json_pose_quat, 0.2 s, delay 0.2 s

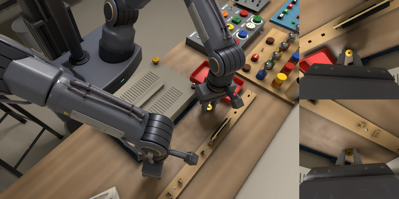R 542 -139 11, 0 0 -100, 49 -87 0, 24. L 545 131 11, 0 0 -100, -49 -87 0, 23. Base. Camera 664 -270 639, -39 39 -84, 74 67 -3
{"right": {"position": [0.542, -0.139, 0.011], "rotation": [0.001, -0.967, -0.253, 0.001], "gripper": 0.024}, "left": {"position": [0.545, 0.131, 0.011], "rotation": [0.000, 0.967, -0.255, -0.001], "gripper": 0.023}, "base": [0.000, 0.000, 0.000]}

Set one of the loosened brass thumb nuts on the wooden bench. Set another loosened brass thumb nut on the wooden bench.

{"right": {"position": [0.542, -0.140, 0.009], "rotation": [0.001, -0.967, -0.255, 0.001], "gripper": 0.039}, "left": {"position": [0.544, 0.131, 0.009], "rotation": [0.000, 0.967, -0.254, -0.002], "gripper": 0.038}}
